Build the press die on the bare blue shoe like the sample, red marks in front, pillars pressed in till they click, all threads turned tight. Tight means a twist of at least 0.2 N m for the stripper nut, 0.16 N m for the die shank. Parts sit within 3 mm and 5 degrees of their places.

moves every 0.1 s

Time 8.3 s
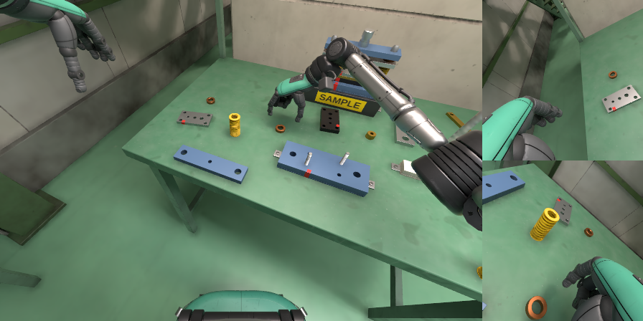C552 R532603375500600499407501536049t515503624i515591626m506544575r490540566l478539560e580560290 L429549345500600500500500400096t515512623i521394624m504394625r487393622l472396602e378529258 E500544

B500484504
B500471508
B501460510
B501451512
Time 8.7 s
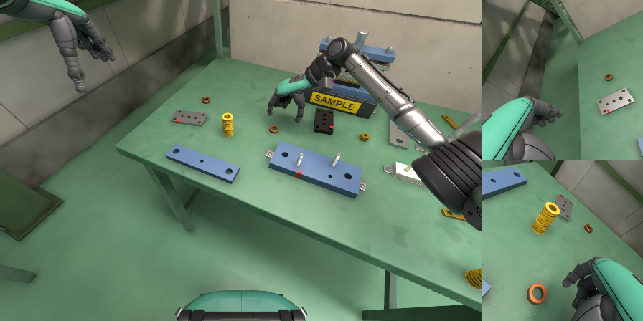C552 R532603375501600499407501536049t515503624i515591626m506544575r490540566l478539560e581560291 L429549345501600500500500400096t515512623i521394624m504394625r487393622l472396602e379529258 E500544

B501444514
B501440516
B502440516
B502442515
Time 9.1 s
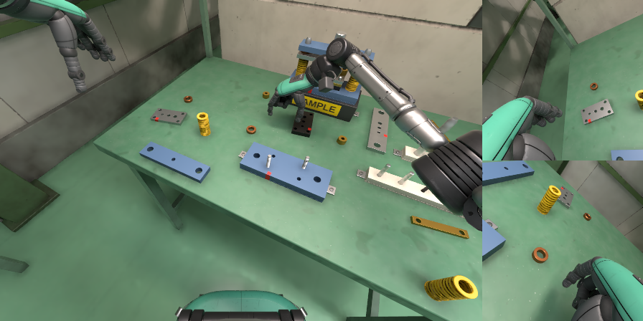C552 R532603375500600499407501536049t515503624i515591626m506544575r490540566l478539560e580560291 L429549345500600500500500400096t515512623i521394624m504394625r487393622l472396602e378529258 E500544

B501446514
B501453512
B501462510
B500473507
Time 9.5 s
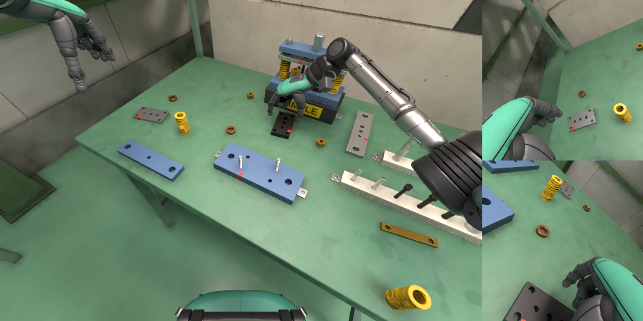C552 R532603375500600499407500536049t515503624i515591626m506544575r490540566l478539560e581560291 L429549345500600500500500400096t515512623i521394624m504394625r487393622l472396602e379529258 E500544

B500486504
hold
hold
hold
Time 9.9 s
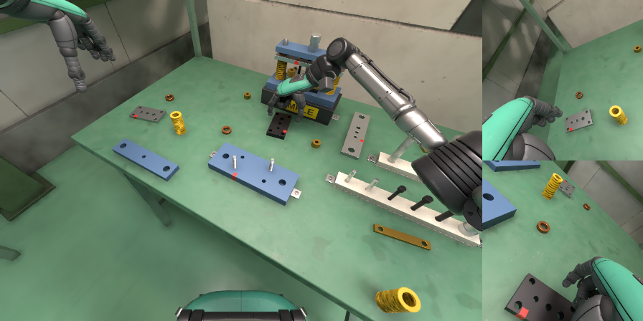C552 R532603375500600499407500536049t515503624i515591626m506544575r490540566l478539560e580560290 L429549345500600500500500400096t515512623i521394624m504394625r487393622l472396602e378529258 E500544

hold
hold
hold
hold
